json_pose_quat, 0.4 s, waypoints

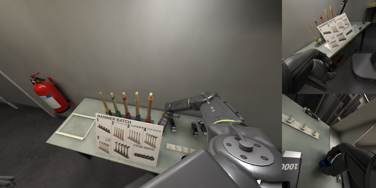R 365 -341 24, -1 1 -100, -49 87 1, 26, tips 13 20 105, 20 58 105, 5 58 106, -8 34 55, -18 33 50. L 341 443 236, -34 -18 -92, -57 82 4, 23, tips 13 -21 105, 20 -58 105, 5 -57 105, -8 -34 55, -18 -33 49. Base. Head -25 44. Camera 127 -34 761, 65 -31 -70, -43 -90 0
{"right": {"position": [0.365, -0.341, 0.024], "rotation": [0.003, 0.252, -0.968, -0.005], "gripper": 0.026, "thumb": [0.013, 0.020, 0.105], "index": [0.020, 0.058, 0.105], "middle": [0.005, 0.058, 0.106], "ring": [-0.008, 0.034, 0.055], "little": [-0.018, 0.033, 0.050]}, "left": {"position": [0.341, 0.443, 0.236], "rotation": [0.191, 0.296, -0.935, 0.037], "gripper": 0.023, "thumb": [0.013, -0.021, 0.105], "index": [0.020, -0.058, 0.105], "middle": [0.005, -0.057, 0.105], "ring": [-0.008, -0.034, 0.055], "little": [-0.018, -0.033, 0.049]}, "base": [0.000, 0.000, 0.000], "head": [-0.441, 0.769]}

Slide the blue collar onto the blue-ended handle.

{"right": {"position": [0.365, -0.341, 0.020], "rotation": [-0.001, 0.253, -0.968, -0.002], "gripper": 0.004, "thumb": [0.013, 0.026, 0.105], "index": [0.020, 0.052, 0.105], "middle": [0.005, 0.050, 0.106], "little": [-0.018, 0.033, 0.049]}, "left": {"thumb": [0.013, -0.022, 0.105]}, "base": [0.000, 0.000, 0.001]}
